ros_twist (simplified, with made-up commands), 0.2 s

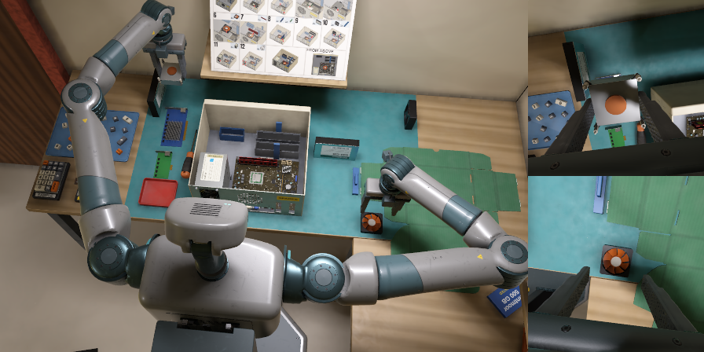R 394 -430 972, 0 1 -100, 0 -100 -1, 85. L 780 270 1081, 0 0 -100, 0 -100 0, 69. Base. Camera -242 -152 2401, 45 5 -89, 10 -100 -1

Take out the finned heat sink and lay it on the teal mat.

right_twist: {linear: {x: -0.006, y: -0.001, z: 0.002}, angular: {x: 0.00, y: 0.00, z: 0.00}}
right_gripper: {position: 0.085}
left_twist: {linear: {x: -0.007, y: -0.001, z: 0.005}, angular: {x: 0.00, y: 0.00, z: 0.00}}
left_gripper: {position: 0.059}
cmd_vel: {linear: {x: 0.044, y: 0.001}, angular: {z: 0.00}}
